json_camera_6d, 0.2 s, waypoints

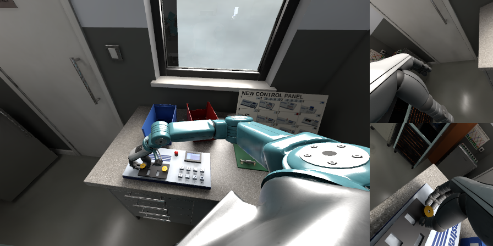R -188 192 559, 1 75 66, -100 -1 3, 27, tips 15 26 125, 23 67 125, 7 67 125. L -485 142 164, 0 75 66, 60 53 -60, 96, tips 15 12 123, 21 -106 124, 4 -106 125. Base. Head -37 41. Camera 566, 0 -75 -66
{"right": {"position": [-0.188, 0.192, 0.559], "rotation": [-0.030, 0.662, -0.749, -1.000, -0.012, 0.029], "gripper": 0.027, "thumb": [0.015, 0.026, 0.125], "index": [0.023, 0.067, 0.125], "middle": [0.007, 0.067, 0.125]}, "left": {"position": [-0.485, 0.142, 0.164], "rotation": [0.800, -0.396, 0.451, 0.600, 0.527, -0.602], "gripper": 0.096, "thumb": [0.015, 0.012, 0.123], "index": [0.021, -0.106, 0.124], "middle": [0.004, -0.106, 0.125]}, "base": [0.000, 0.000, 0.000], "head": [-0.643, 0.719]}

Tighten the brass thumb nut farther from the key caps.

{"right": {"position": [-0.189, 0.190, 0.560], "rotation": [0.673, 0.489, -0.555, -0.739, 0.449, -0.502], "gripper": 0.027, "thumb": [0.014, 0.026, 0.125], "index": [0.023, 0.068, 0.125], "middle": [0.007, 0.068, 0.125]}, "left": {"position": [-0.485, 0.142, 0.164], "rotation": [0.800, -0.395, 0.452, 0.600, 0.526, -0.602], "gripper": 0.096, "thumb": [0.015, 0.012, 0.123], "index": [0.021, -0.106, 0.124], "middle": [0.004, -0.106, 0.125]}, "base": [0.000, 0.000, 0.000], "head": [-0.635, 0.717]}
